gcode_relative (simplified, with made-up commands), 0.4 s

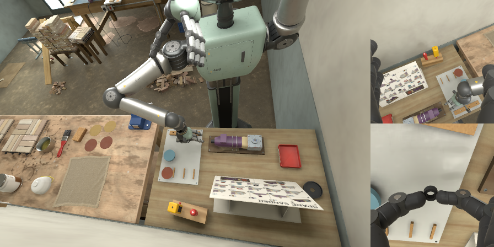R 316 -279 83, 0 3 -100, -8 100 3, 11, tips 0 -17 129, 23 82 144, 0 12 131, -23 84 143. L 387 -188 775, 69 -38 -61, -58 -80 -15, 126, tips 0 76 145, 23 -74 147, 0 -74 147, -23 -74 147. Base. Camera 778 -113 1087, -50 -15 -85, 5 98 -21

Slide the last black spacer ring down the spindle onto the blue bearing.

T1 G91 G1 X13.8 Y96.5 Z35.3 A0.0 B0.0 C0.0 S0.0
T1 M100 (index) 0.0 -2.3 0.7
T1 M100 (ring) 0.0 -1.0 0.6
T2 G91 G1 X0.7 Y0.1 Z-0.2
